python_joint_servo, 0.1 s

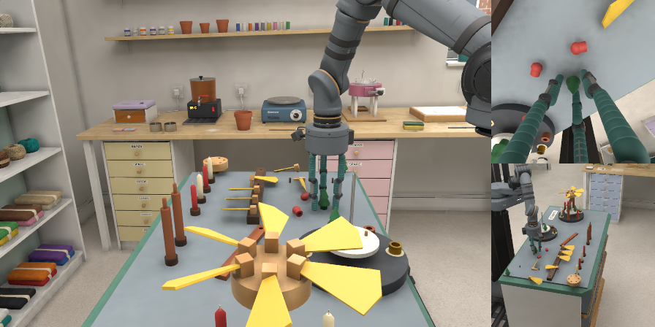R joints -30 54 51 104 -8 29 117, 537 -76 850, -1 0 -100, 52 -85 0, 43. Torso joints 810. Base. Camera 196 715 1256, 56 -76 -33, -81 -58 -4
arm.servo_j([-0.522, 0.945, 0.888, 1.815, -0.136, 0.514, 2.040])
arm.gripper.move(0.043)
torso.move(0.810)
base.move(0.000, 0.000, 0.000)

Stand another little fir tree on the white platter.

arm.servo_j([-0.524, 0.948, 0.889, 1.816, -0.134, 0.506, 2.041])
